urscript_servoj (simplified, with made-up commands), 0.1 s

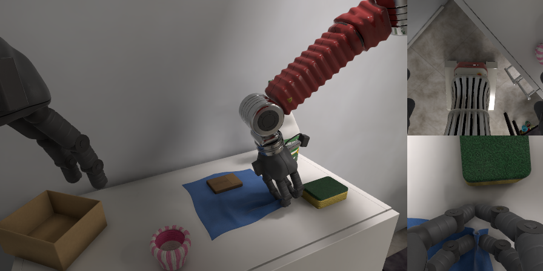R joints -28 120 6 116 -82 71 82, 352 -486 22, -26 -23 -94, -67 75 0, 0, tips 18 -6 148, 18 7 148, -18 10 147, -18 -8 147. L joints 120 6 -92 69 -68 98 -26, 543 -27 276, 0 0 -100, 0 -100 0, 126, tips 18 74 147, 18 -74 147, -18 -74 147, -18 74 147. Torso joints 346. Camera 322 81 427, 36 -84 -40, -93 -37 -5
right: servoj([-0.4850, 2.0934, 0.0988, 2.0190, -1.4247, 1.2419, 1.4355])
right: rq_move(255)
right: set_thumb([0.018, -0.006, 0.148])
right: set_index([0.018, 0.007, 0.148])
right: set_middle([-0.018, 0.010, 0.147])
right: set_ring([-0.018, -0.008, 0.147])
left: servoj([2.1012, 0.1058, -1.6132, 1.2033, -1.1849, 1.7182, -0.4529])
left: rq_move(0)
left: set_thumb([0.018, 0.074, 0.147])
left: set_index([0.018, -0.074, 0.147])
left: set_middle([-0.018, -0.074, 0.147])
left: set_ring([-0.018, 0.074, 0.147])
set_torso([0.346])

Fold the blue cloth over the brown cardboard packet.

right: servoj([-0.4936, 2.0956, 0.0995, 2.0176, -1.4289, 1.2377, 1.4402])
right: set_thumb([0.018, -0.001, 0.146])
right: set_index([0.018, 0.000, 0.147])
right: set_middle([-0.018, 0.004, 0.147])
right: set_ring([-0.018, -0.004, 0.147])
left: servoj([2.1012, 0.1038, -1.6135, 1.2000, -1.1850, 1.7190, -0.4542])
